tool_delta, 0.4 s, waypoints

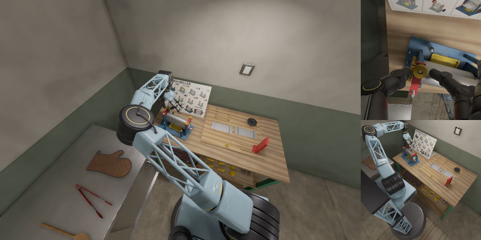R -93 721 705, 0 100 1, 96 0 -28, 34, tips 0 -30 176, 30 113 166, 0 27 178, -30 111 167. Base. Head 17 52. Camera 1776, 1 79 62, 100 -1 0

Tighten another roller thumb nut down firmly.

R501500500500500423499t500500500i500511491m500500500r500513490 B500500500 E499500
